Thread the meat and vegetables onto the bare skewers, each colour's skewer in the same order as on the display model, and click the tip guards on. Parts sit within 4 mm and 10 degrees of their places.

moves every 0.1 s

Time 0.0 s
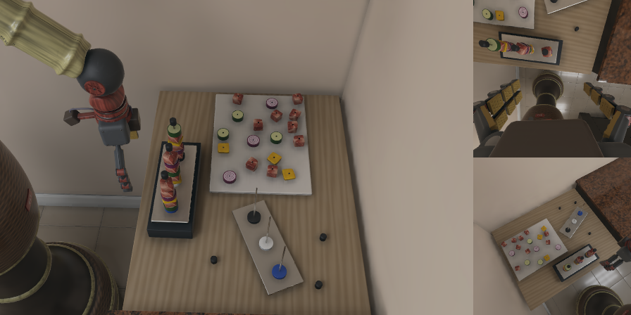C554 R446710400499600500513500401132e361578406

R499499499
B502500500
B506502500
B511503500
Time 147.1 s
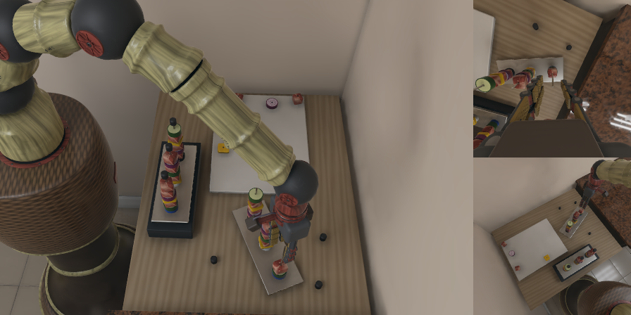C554 R534740366501600500536500407041e454610399

R490454525
R484471540500503501500
R480487550500505501500
R478499555500506501500
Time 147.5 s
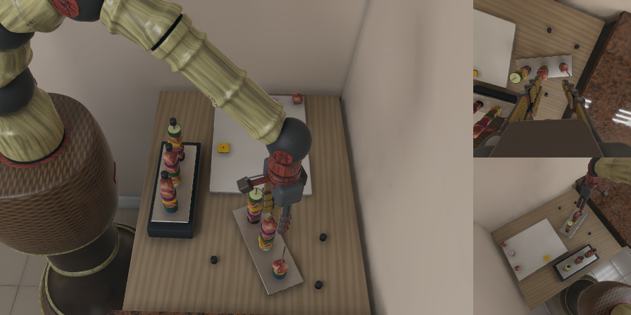C554 R529728380500600500532500405047e446599409

R480502555501506500500
R479503555501506500500
R479503554501506500500
R479504555501506500500
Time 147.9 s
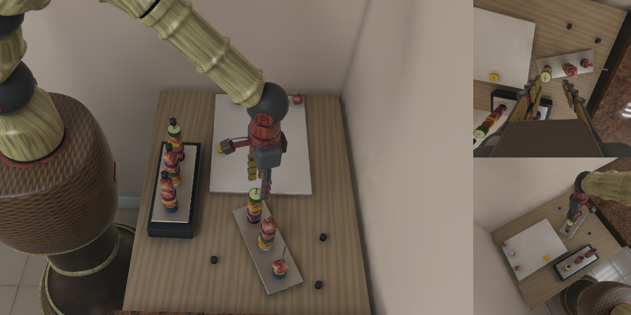C554 R520730403500600499523499403047e440593419

R479506555501506500500
R479509554501506501500
R479513552501506501500
R480519550501506500500
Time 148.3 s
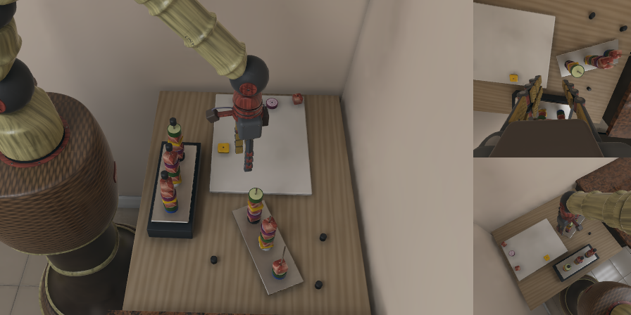C554 R512734425500600499514499401047e436591429

R481524548501505500500
R482529545501505500500
R483533543501506500500
R484535541501506500500
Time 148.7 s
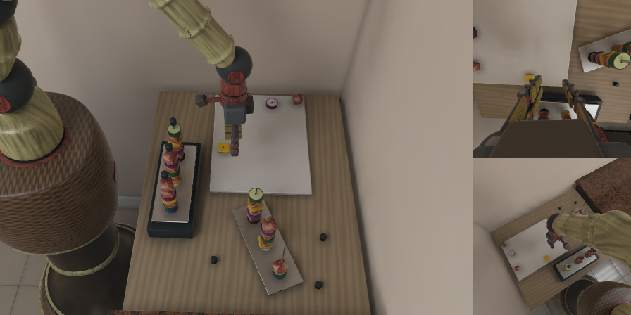C554 R505746445500600499506499400047e439595438

R484536540501506500500
R485535537501504500500
R487532532501502500500
R491524523
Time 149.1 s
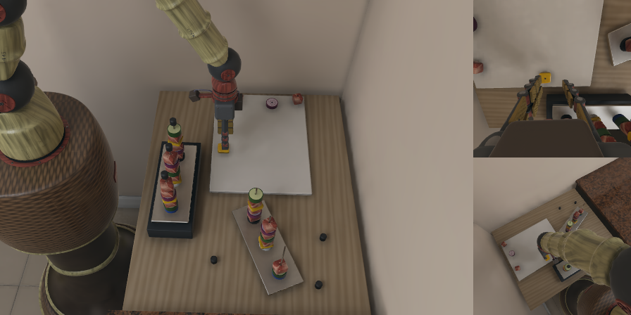C554 R499761461500600499500499400047e444602448

R494517514
R497508505
R499502500
hold
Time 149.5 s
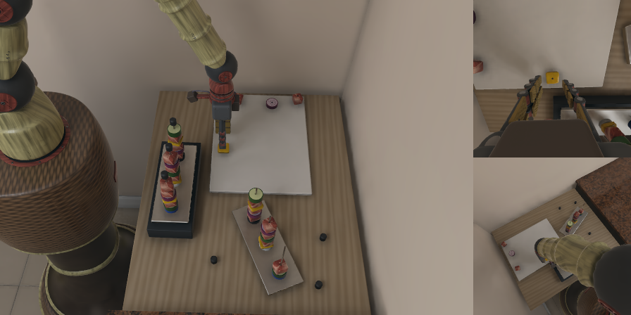C554 R497766465500600499500499400047e446605451

hold
hold
hold
R499499498
R499499497
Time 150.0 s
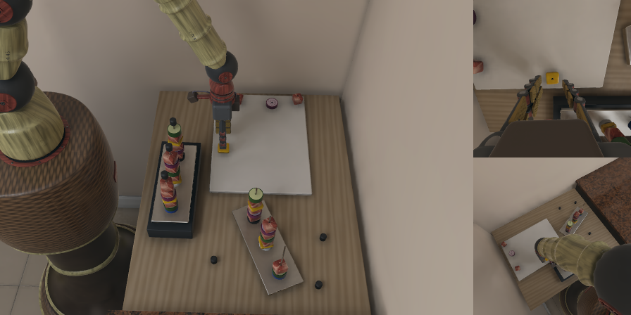C554 R497766465500600499500499400047e446606451

hold
hold
R500498499
hold
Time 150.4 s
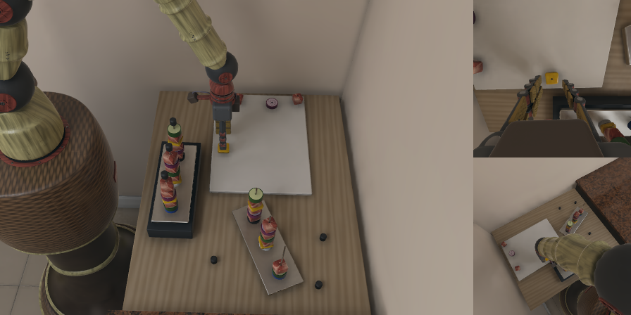C554 R498766465500600499500499400047e446606451

R499504499
R498515499
R499522499
R500521499
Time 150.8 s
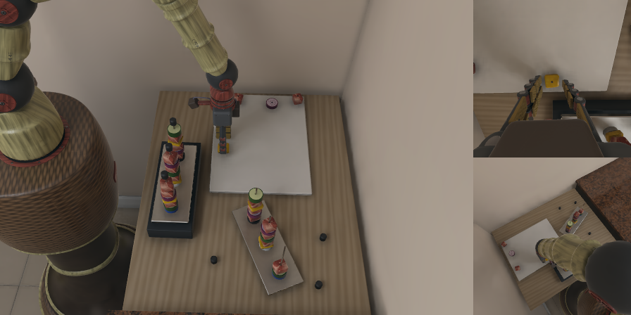C554 R498773465499600499500499400047e450610451

R499514499501501499484
R498507499
hold
hold
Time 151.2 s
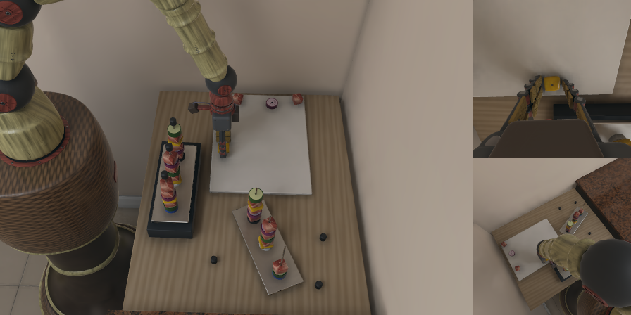C554 R497776465500600500499500400047e452612452

hold
hold
hold
hold
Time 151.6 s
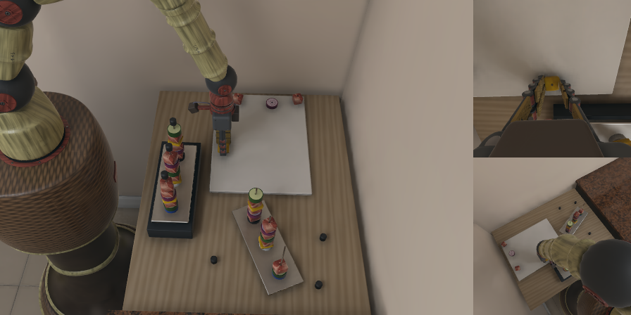C554 R497776465500600500499500400034e452612452

hold
R500485498
R500471496
R503456490
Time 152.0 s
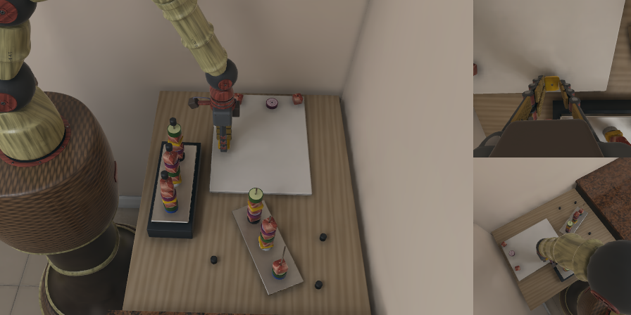C554 R498769464500600500499500400034e449609451

R504450482
R509448474500498500500
R512452467500497501500
R514458461499495501500
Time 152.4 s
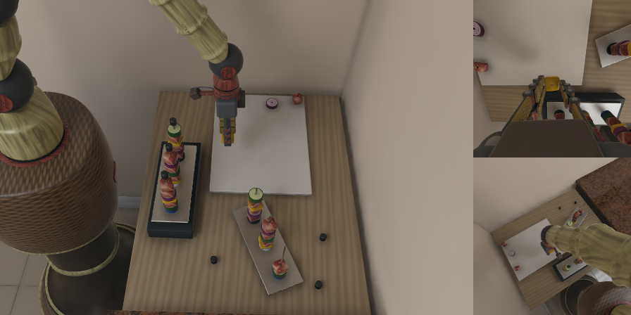C554 R502748453501600501502501400034e439597443

R515463457499494501500
R516467454499493500500
R517471451500493500500
R518477449499493500500
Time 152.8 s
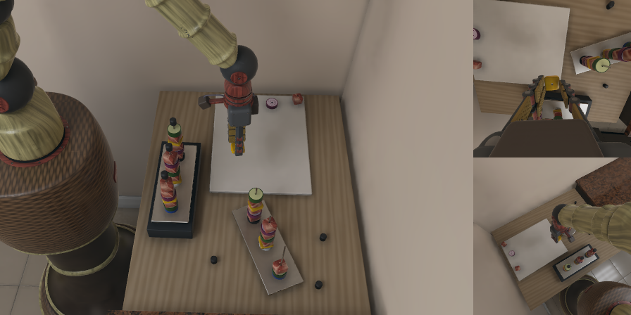C554 R509736434500600501512501401034e435591433

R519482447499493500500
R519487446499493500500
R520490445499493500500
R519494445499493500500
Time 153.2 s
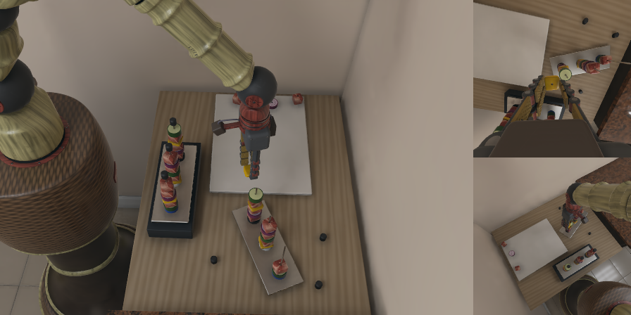C554 R518731411500600501522501402034e438592424

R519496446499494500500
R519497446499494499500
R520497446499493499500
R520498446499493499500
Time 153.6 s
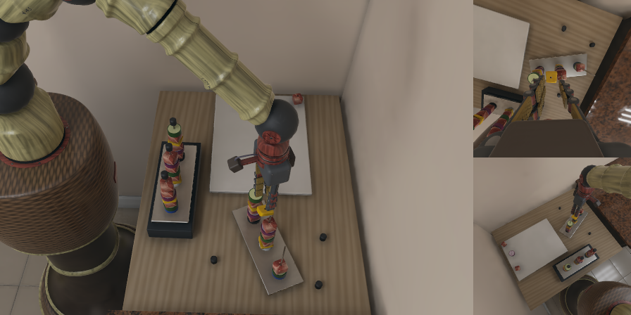C554 R526730389500600501531501405031e444597413

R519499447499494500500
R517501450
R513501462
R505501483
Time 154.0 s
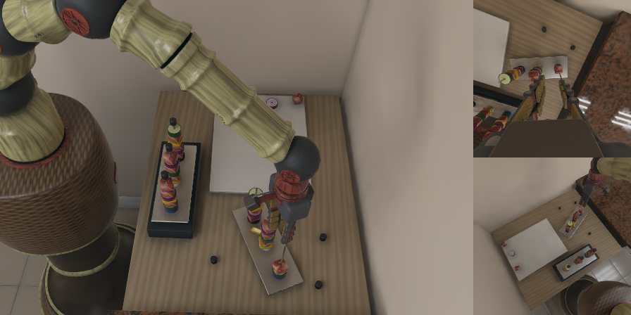C554 R533732370499600501535501406031e450604403

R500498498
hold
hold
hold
